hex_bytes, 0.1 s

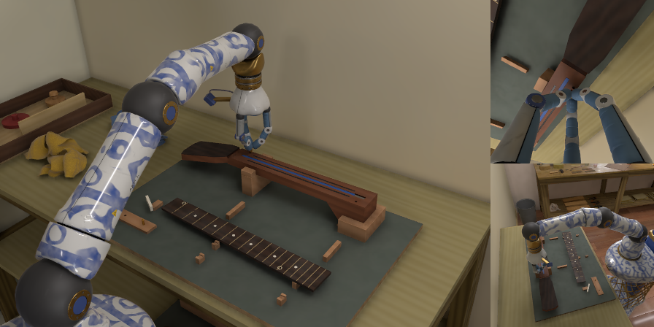R -17 663 1146, 0 100 0, 56 0 83, 1, tips 0 -9 146, 6 3 146, -8 4 146. Base. Camera 777, -2 53 85, 100 5 0

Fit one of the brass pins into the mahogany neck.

8148067FC800800800FFF800800800800800800800800800800800800
